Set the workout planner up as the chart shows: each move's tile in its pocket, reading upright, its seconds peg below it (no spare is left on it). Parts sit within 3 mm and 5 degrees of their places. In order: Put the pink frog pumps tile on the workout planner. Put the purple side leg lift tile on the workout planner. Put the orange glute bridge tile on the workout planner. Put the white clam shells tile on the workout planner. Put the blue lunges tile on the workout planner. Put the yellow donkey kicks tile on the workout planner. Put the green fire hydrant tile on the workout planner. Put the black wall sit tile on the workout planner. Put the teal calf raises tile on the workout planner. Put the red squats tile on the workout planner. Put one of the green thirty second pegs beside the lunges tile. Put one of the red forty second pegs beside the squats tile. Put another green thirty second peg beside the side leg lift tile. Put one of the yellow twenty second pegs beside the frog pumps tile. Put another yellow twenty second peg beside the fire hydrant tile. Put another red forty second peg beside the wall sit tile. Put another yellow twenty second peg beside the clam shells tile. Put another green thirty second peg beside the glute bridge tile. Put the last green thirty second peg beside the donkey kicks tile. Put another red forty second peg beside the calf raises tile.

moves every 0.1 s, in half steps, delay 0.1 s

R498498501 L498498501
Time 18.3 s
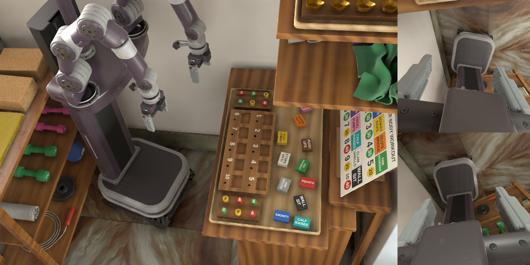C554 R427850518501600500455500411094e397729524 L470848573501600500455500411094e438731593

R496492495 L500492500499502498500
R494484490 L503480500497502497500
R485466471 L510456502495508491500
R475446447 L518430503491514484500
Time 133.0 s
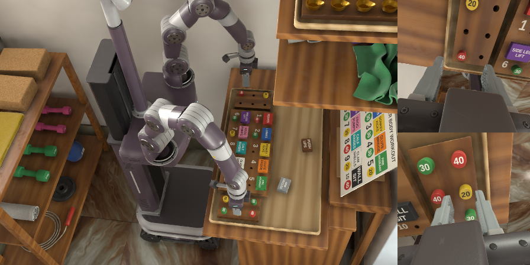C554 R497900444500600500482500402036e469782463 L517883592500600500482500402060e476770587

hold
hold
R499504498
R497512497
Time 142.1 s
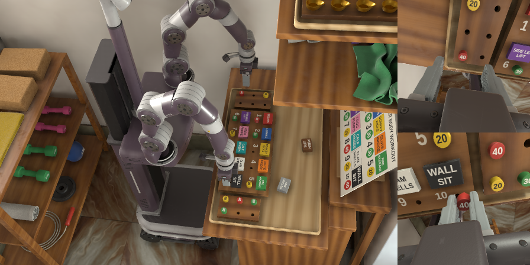C554 R487899475500600500483500402020e465776481 L517883592500600500482500402060e476770587

R491516514500500500500
R497508503
hold
hold
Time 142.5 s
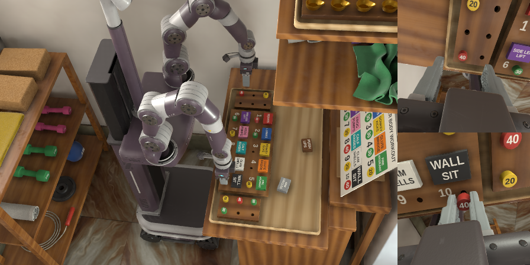C554 R486902477500600500483500402020e467778481 L517884592500600500482500402060e476770587

R498498501
hold
R498500501
R498504501
R498508501
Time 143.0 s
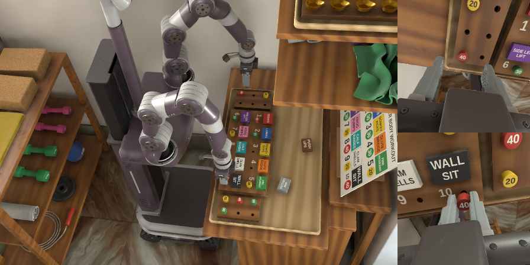C554 R486902477500600500482500402020e467778482 L517884592500600500482500402060e476770587

R500510500
R499514498
R497516500
R498514501
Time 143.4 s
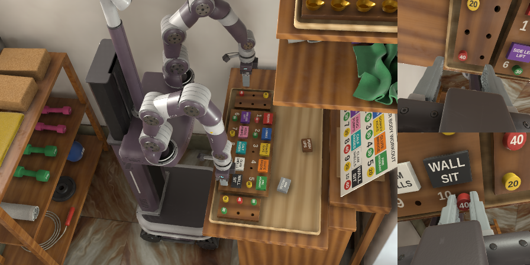C554 R486905477500600500483500402020e469781481 L517884592500600500482500402060e476770587

R498510501
hold
hold
hold
R499500498500500500516
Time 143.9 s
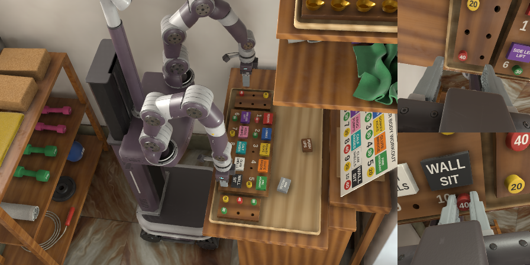C554 R486907477500600500483500402020e471782481 L517884592500600500482500402060e476770587

hold
hold
R498498501
R498492501
R498484501
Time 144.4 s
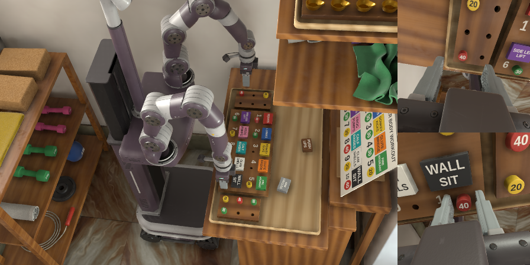C554 R486907477500600500482500402036e470781481 L517884592500600500482500402060e476770587

R499474496
R498466489
R498470470
R499484448
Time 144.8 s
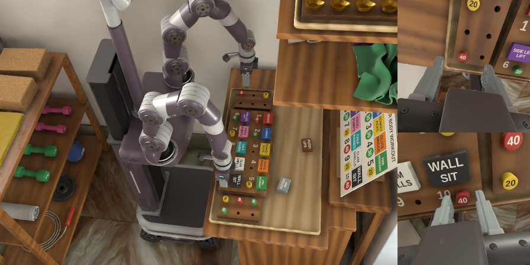C554 R486901475500600500483500402036e466777480 L517884592500600500482500402060e476770587

R499496432
R498500428
R497500442
R498500462
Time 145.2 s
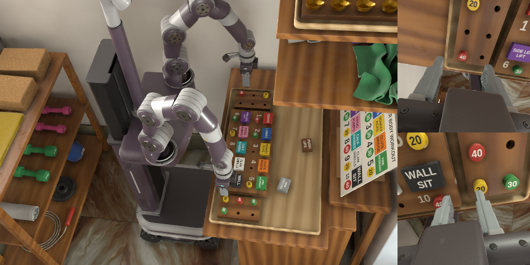C554 R486900462500600501482500402036e464778472 L517884592500600500482500402060e476770587

R498500483
hold
R499498498
hold
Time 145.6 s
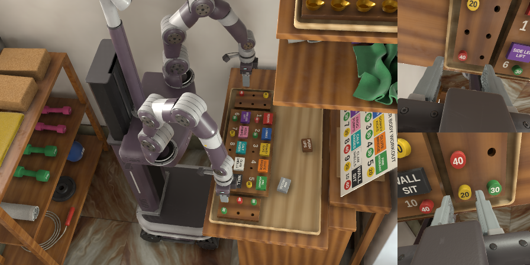C554 R486900458500600500483500402036e464778471 L517884592500600500482500402060e476770587

hold
R497504500
R499512498
R499522498500502500500
